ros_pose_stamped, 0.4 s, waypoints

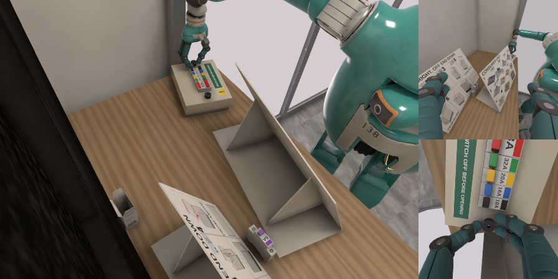R 95 -637 79, 1 0 -100, 90 -43 1, 19, tips 0 -19 145, 12 17 147, -12 18 146. L 452 117 413, -9 -91 -40, -100 10 0, 126, tips 0 75 145, 12 -74 147, -12 -74 147. Base. Camera 818 -150 739, -55 -30 -78, -55 83 7
right_pose: {position: {x: 0.0952, y: -0.6370, z: 0.0794}, orientation: {x: 0.847, y: 0.532, z: 0.007, w: 0.002}}
right_gripper: {position: 0.0192}
right_thumb: {thumb_x: 0.0000, thumb_y: -0.0185, thumb_z: 0.1450}
right_index: {index_x: 0.0115, index_y: 0.0173, index_z: 0.1467}
right_middle: {middle_x: -0.0115, middle_y: 0.0182, middle_z: 0.1465}
left_pose: {position: {x: 0.4521, y: 0.1168, z: 0.4130}, orientation: {x: 0.561, y: -0.619, z: 0.368, w: 0.408}}
left_gripper: {position: 0.1261}
left_thumb: {thumb_x: 0.0000, thumb_y: 0.0751, thumb_z: 0.1454}
left_index: {index_x: 0.0115, index_y: -0.0741, index_z: 0.1465}
left_middle: {middle_x: -0.0115, middle_y: -0.0741, middle_z: 0.1465}
base: {forward: 0.0000, left: 0.0000, turn_left: 0.000}

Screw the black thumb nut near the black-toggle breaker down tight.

right_pose: {position: {x: 0.0957, y: -0.6367, z: 0.0749}, orientation: {x: 0.881, y: 0.472, z: 0.007, w: 0.003}}
right_gripper: {position: 0.0149}
right_thumb: {thumb_x: 0.0000, thumb_y: -0.0191, thumb_z: 0.1451}
right_index: {index_x: 0.0115, index_y: 0.0078, index_z: 0.1468}
right_middle: {middle_x: -0.0115, middle_y: 0.0175, middle_z: 0.1466}
left_pose: {position: {x: 0.4522, y: 0.1167, z: 0.4126}, orientation: {x: 0.562, y: -0.619, z: 0.368, w: 0.409}}
base: {forward: 0.0000, left: -0.0001, turn_left: 0.000}
